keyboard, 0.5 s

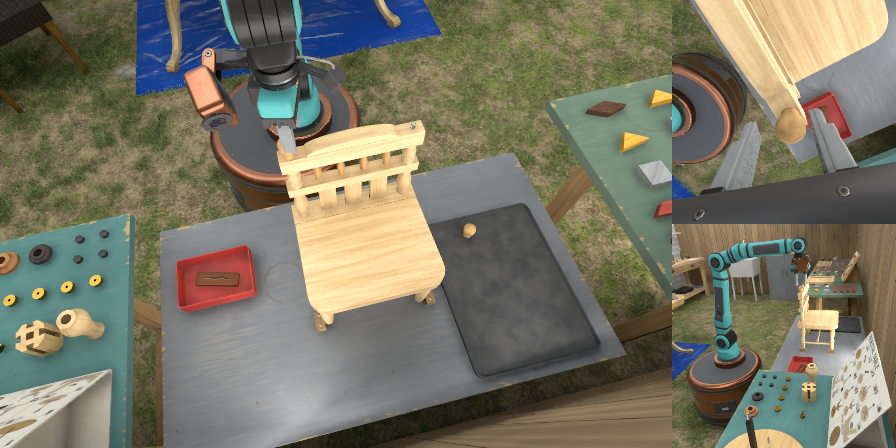R -103 508 439, 0 100 0, -5 0 -100, 46. Base. Camera 970, -5 88 46, 100 6 0

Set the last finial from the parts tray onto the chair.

> d102 r13 w17 q20
